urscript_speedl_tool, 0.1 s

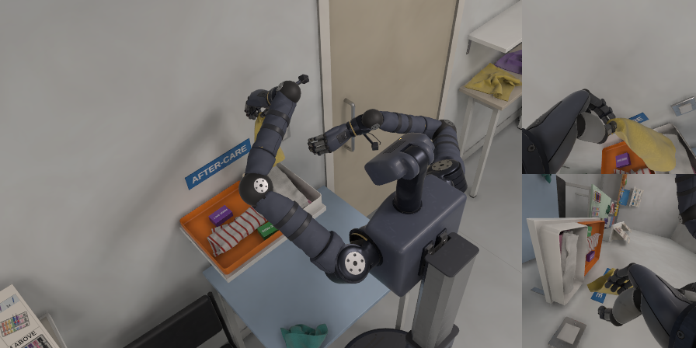R 53 1211 1312, -71 47 52, -59 0 -81, 37, tips 14 21 124, 21 73 125, 4 73 125, -13 74 121, -27 75 109. L -131 1011 1274, -20 96 19, 71 28 -65, 1, tips 17 -41 122, 21 -58 125, 5 -56 125, -12 -53 122, -27 -55 109. Base. Camera 1763, -9 71 70, 99 13 0

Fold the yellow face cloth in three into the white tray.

speedl(in_tool([0.000, 0.000, 0.000, 0.00, 0.00, 0.00]), a=5) # right
rq_move(157) # right
set_thumb([0.000, 0.000, 0.000]) # right
set_index([0.000, 0.000, 0.000]) # right
set_middle([0.000, 0.000, 0.000]) # right
set_ring([0.000, 0.000, 0.000]) # right
set_little([0.000, 0.000, 0.000]) # right
speedl(in_tool([0.000, 0.000, 0.000, 0.00, 0.00, 0.00]), a=5) # left
rq_move(255) # left
set_thumb([0.000, 0.000, 0.000]) # left
set_index([0.000, 0.000, 0.000]) # left
set_middle([0.000, 0.000, 0.000]) # left
set_ring([0.000, 0.000, 0.000]) # left
set_little([0.000, 0.000, 0.000]) # left
set_base([0.000, 0.000, 0.00])
